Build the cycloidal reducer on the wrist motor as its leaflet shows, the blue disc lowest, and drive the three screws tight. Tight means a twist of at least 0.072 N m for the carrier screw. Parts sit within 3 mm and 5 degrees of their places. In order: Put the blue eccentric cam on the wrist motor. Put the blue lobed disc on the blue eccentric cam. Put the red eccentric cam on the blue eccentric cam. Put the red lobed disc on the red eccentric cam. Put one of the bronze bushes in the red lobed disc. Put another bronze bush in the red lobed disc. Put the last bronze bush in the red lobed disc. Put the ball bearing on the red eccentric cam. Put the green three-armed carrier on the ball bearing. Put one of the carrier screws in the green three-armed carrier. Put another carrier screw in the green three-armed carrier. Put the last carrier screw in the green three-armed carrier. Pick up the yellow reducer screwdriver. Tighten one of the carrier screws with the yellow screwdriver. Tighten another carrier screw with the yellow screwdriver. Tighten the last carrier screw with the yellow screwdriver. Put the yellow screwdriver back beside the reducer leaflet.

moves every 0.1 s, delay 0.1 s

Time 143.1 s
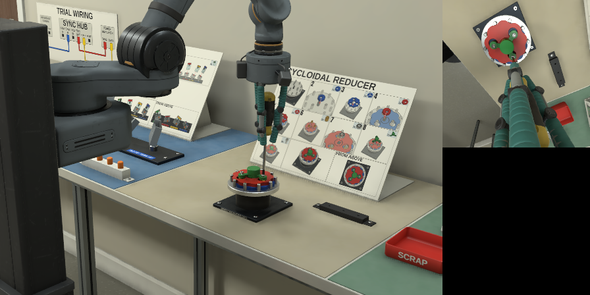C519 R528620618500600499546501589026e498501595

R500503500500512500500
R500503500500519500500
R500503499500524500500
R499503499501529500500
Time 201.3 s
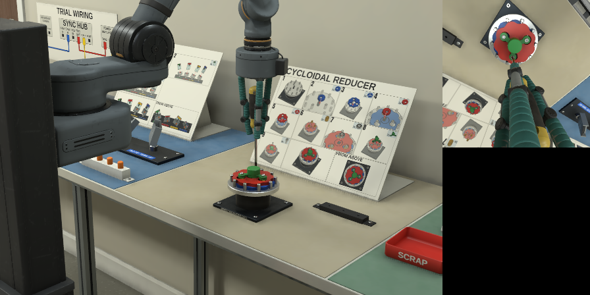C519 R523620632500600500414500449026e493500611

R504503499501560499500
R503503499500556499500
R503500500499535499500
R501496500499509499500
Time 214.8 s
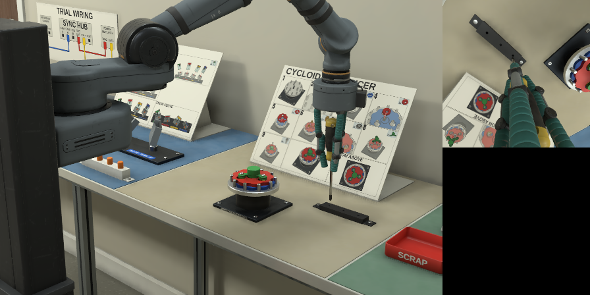C519 R567636619500600499426500433026e523526604

hold
R501501500501499501500
R501503498502499501500
R502505497503500502500
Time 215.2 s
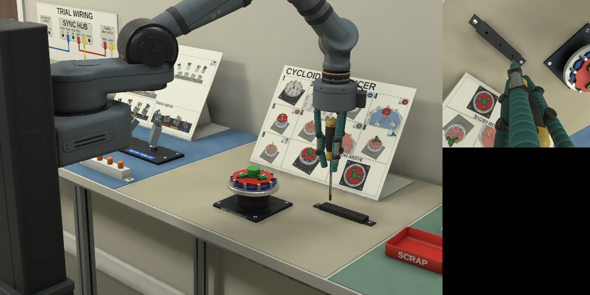C519 R567637619500600500427500432026e523526604

R501505498
R500504500
R500504501
R500504501
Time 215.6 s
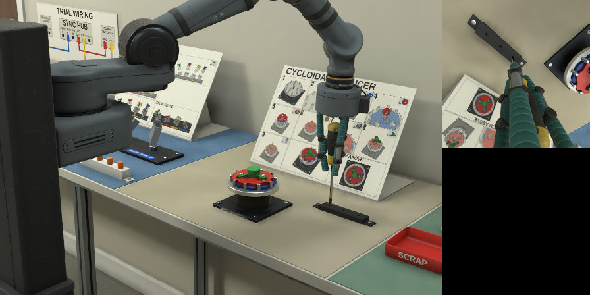C519 R567639618498600503426500432026e525528602

R500504500
R500504500
hold
hold
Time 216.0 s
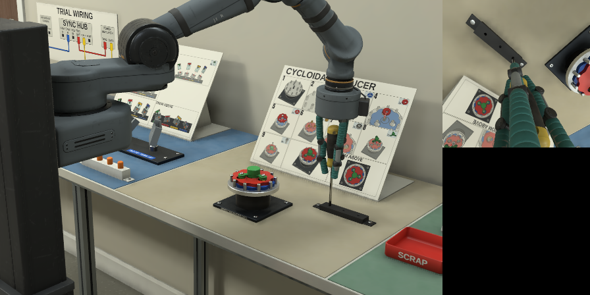C519 R567640618498600503426500432026e525529603

R500501500500500500540
R500501500500500500540
R500501500500500500540
R500500500501500500540
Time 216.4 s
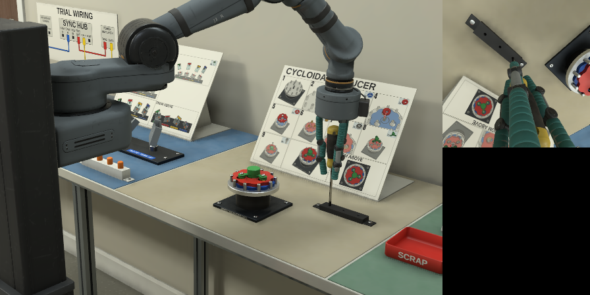C519 R567641618498600502426500432032e526529603

R500500500501500500540
R500500499500500500535
hold
hold
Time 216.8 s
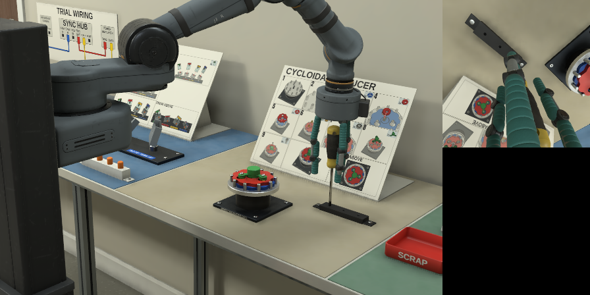C519 R567641618498600503426500432067e526529602

hold
hold
R500499500500500499500
R502497500502500497500
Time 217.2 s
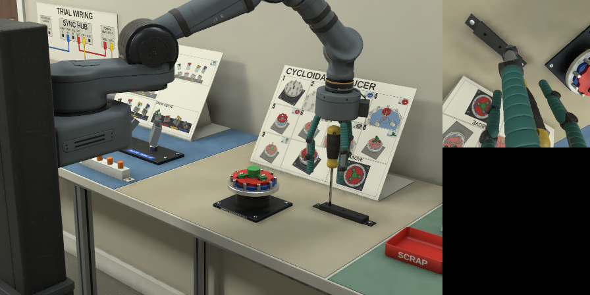C519 R567641618498600503426500432084e526529602

R503494500506500496500
R504492500513500495500
R505492500520500495500
R505493499524500495500
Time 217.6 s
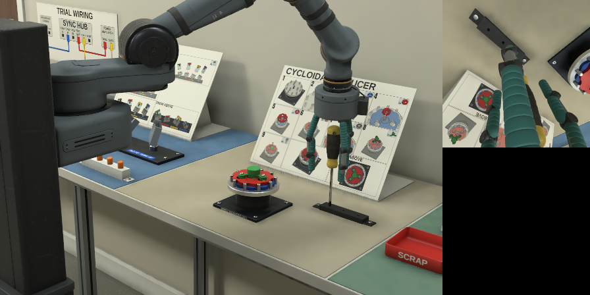C519 R568639619503599512427511433084e525525598

R504493499524500494500
R503493500524500494500
R503493500526500494500e512510454
R503492500530500494500
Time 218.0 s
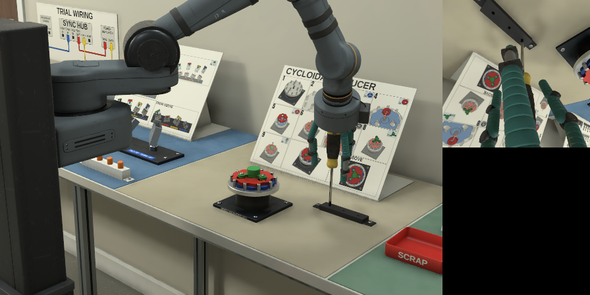C519 R569636619511589544429538441084e527522582

R503491498532500493500
R503490498535500491500
R501491499537500491500
R500491498538500491500
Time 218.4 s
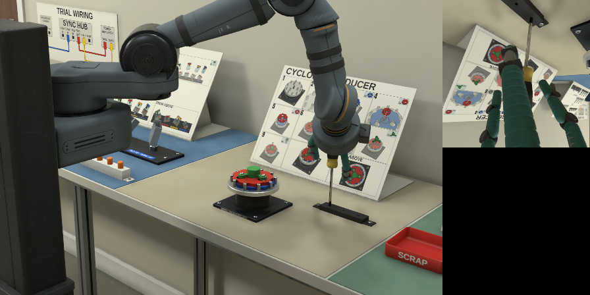C519 R570633619519560578435567464084e534533563

R498492497535500492500
R497494497528501493500
R496496499519501495500
R497498500510500498500
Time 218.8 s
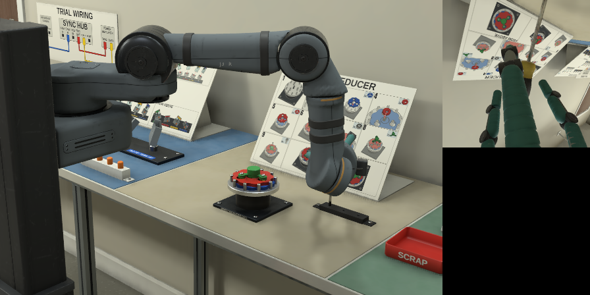C519 R570630618524516596444583500084e538560550

hold
hold
hold
R500501500500500500460
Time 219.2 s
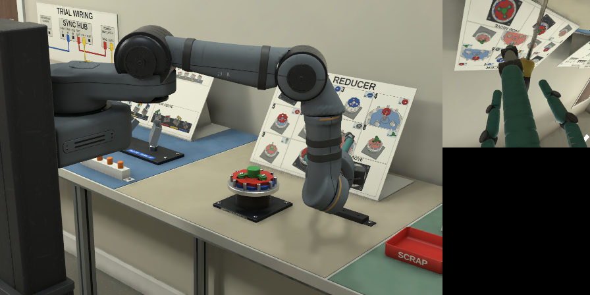C519 R569629618524507597446584508084e538566549

R500501500500500500460
R500500500500500500460
R500499500500500500460
R500500500500500500460
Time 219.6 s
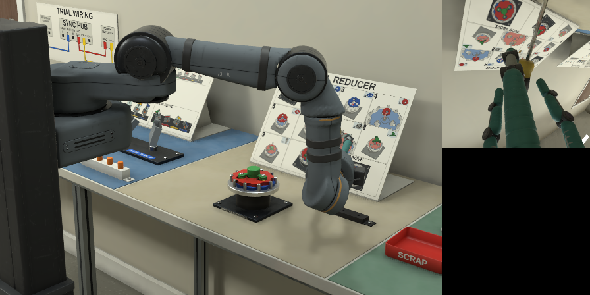C519 R569629618524507597446584508070e538567549

R500500500500500500460
R500500500500500500460
R500500500500500500460
R499500500500500500490
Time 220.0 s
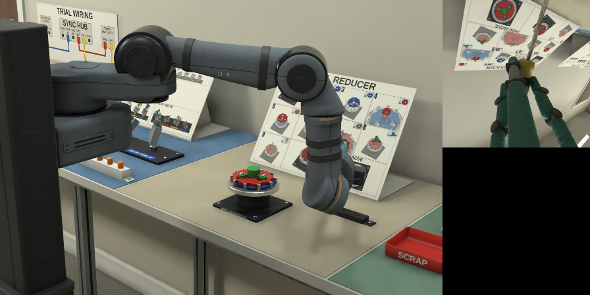C519 R569629618524507597446584508044e538567549

R499500500500500500490
R500500500500500501490
hold
R500498500
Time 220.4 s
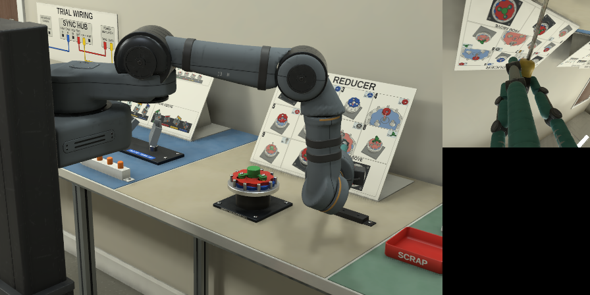C519 R569629617524507597446584508043e538567549

R499495501500500500500
R500490501
R500485500
R496486505498498501500
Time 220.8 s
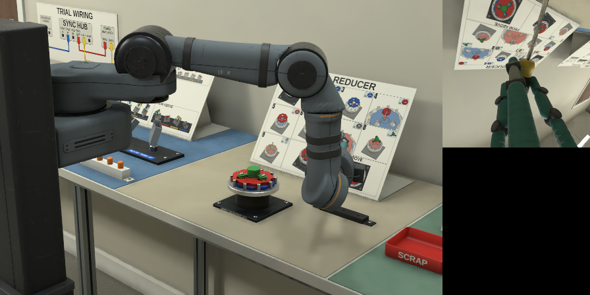C519 R569627618525507597446583508043e538564549

R488493517493494502500
R477499533487489503500
R467502546480485503500
R461502553475482502500
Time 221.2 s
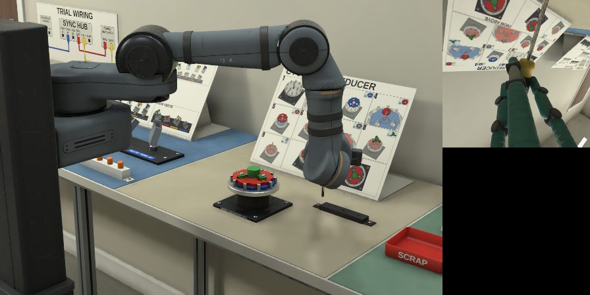C519 R564624625516518597443582495043e538553555

R460501554473481500500
R461502553473481498500
R460503553474481497500
R461508552474482495500
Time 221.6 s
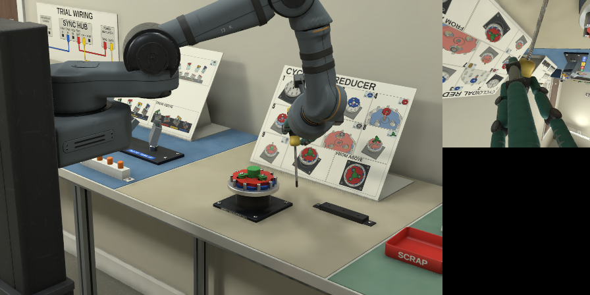C519 R547625647491553584450571450043e532531582

R463517550475482493500
R464524549475482491500
R466527548476482489500
R467527548477482487500
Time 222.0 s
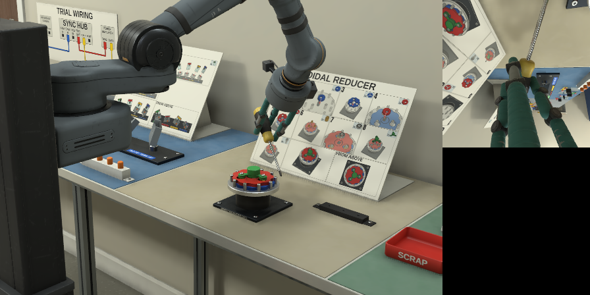C519 R531631669477581553475548416043e518524612

R467528548478482485500
R467530546479482484500
R469534544480482482500
R477537534483485484500
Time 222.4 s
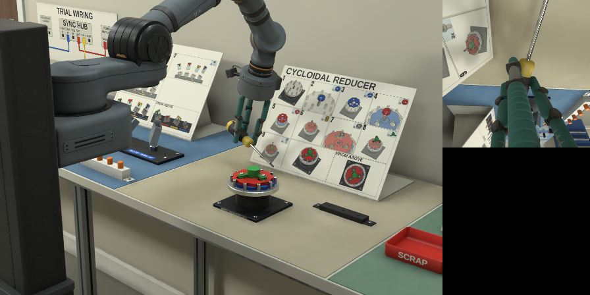C519 R517643689485597518507519402043e500532643

R488538517490491489500
R498531503496496495500
R502516496
R502504496500500500500
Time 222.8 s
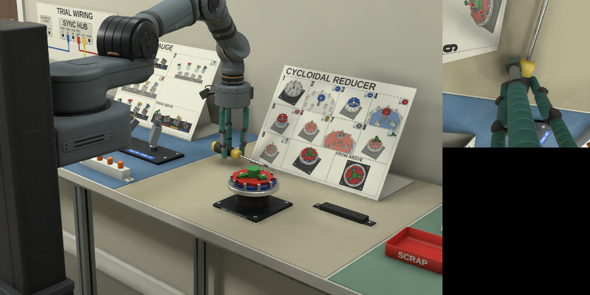C519 R511658700500600500524500403043e487548659

hold
hold
hold
hold
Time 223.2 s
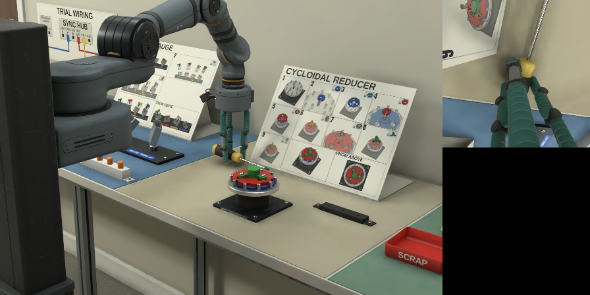C519 R511659699500600500525500403043e488548659

hold
R500500499
hold
hold
hold
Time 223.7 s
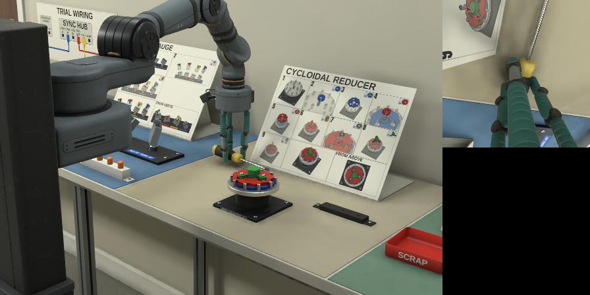C519 R511659698500600500524500403043e488548659

R500502500
R500505500500499499500
R500506499
R500504500
R500503500
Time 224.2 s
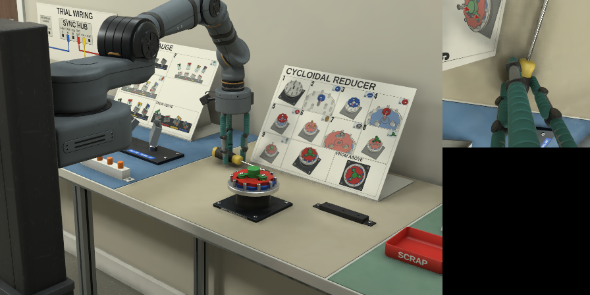C519 R511661698501600500525499403043e488549659

R500503500
R500503500
R500503500
R500502500
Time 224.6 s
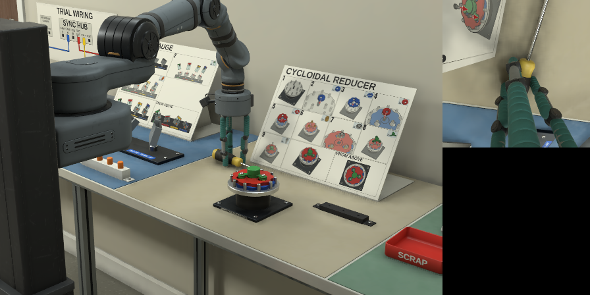C519 R511662698501600500525499403043e488550660

R500501500
hold
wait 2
R500501500500500500525
hold
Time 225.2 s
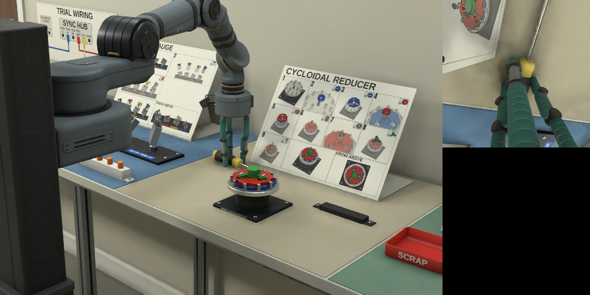C519 R511663698501600500525499403043e488551660

hold
hold
hold
hold
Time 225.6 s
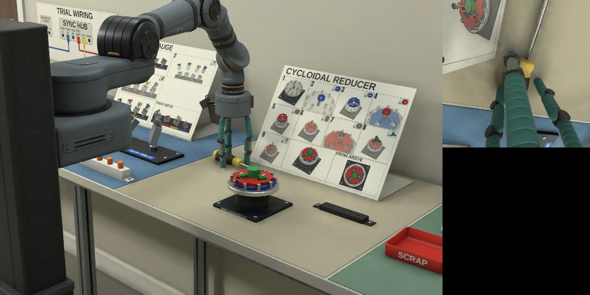C519 R511663698501600500525499403068e488551660

hold
R501491500
R500478500
R498463497
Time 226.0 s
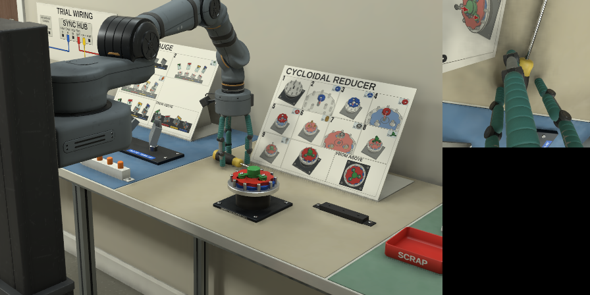C519 R512660698501600500525499403068e488550660

R494451493
R486448485
R477454476
R474464473
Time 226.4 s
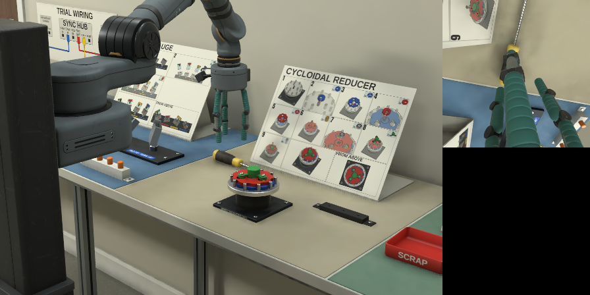C519 R507641694502600501525500403068e485532655

R478473477
R486484485498500501500
R494494493
hold
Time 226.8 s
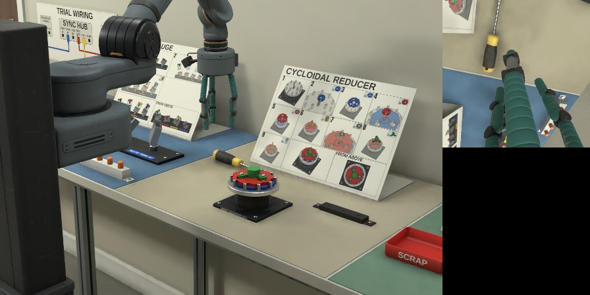C519 R499630686502600500525500403068e479517647

hold
hold
hold
hold
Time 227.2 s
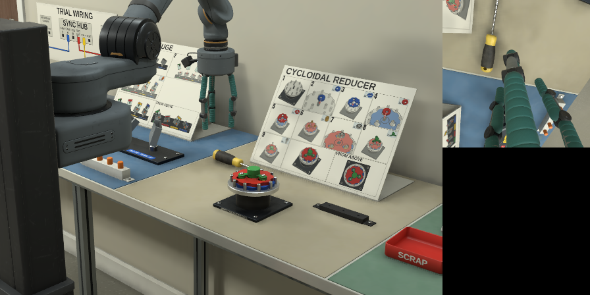C519 R499631686501600499525499403068e479517647

R499499501
hold
R500500501
hold
hold
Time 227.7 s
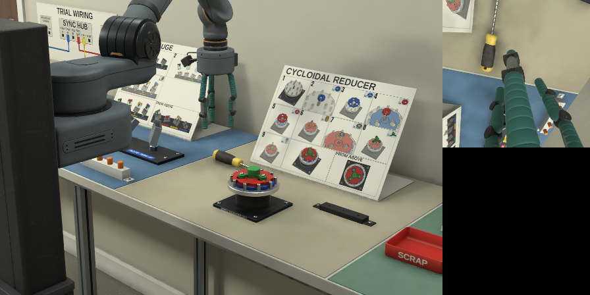C519 R499630686501600499525499403068e479517648

hold
hold
hold
hold
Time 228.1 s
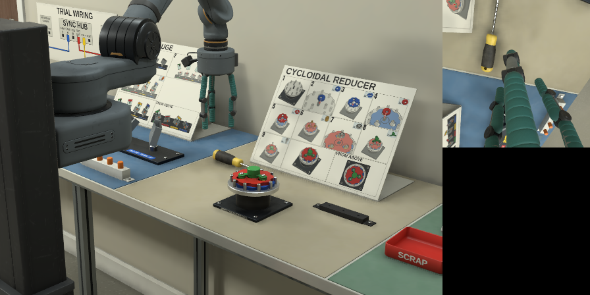C519 R499630686501600499525499403068e479517648

hold
hold
hold
hold
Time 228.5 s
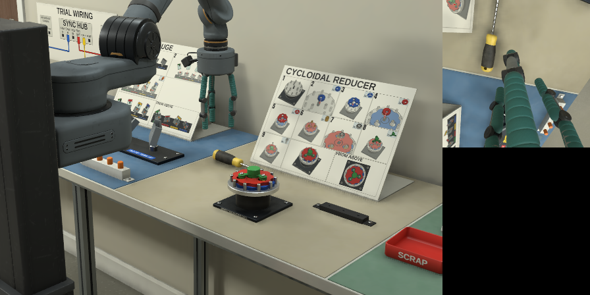C519 R499630686501600499525499403068e479517648

done
